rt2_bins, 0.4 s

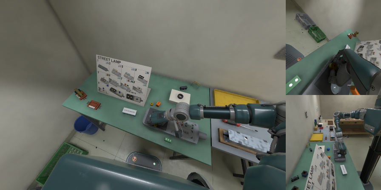R 333 -26 896, 3 2 -100, -10 99 2, 15, tips 15 27 106, 19 68 108, 6 45 69, -10 42 62, -21 41 56. Base. Camera 124 11 1511, 56 12 -82, 20 -98 0

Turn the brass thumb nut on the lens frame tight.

0 128 128 128 128 128 128 244 124 134 128 133 121 127 128 128 128 128 128 128 128 128 128 128 128 128
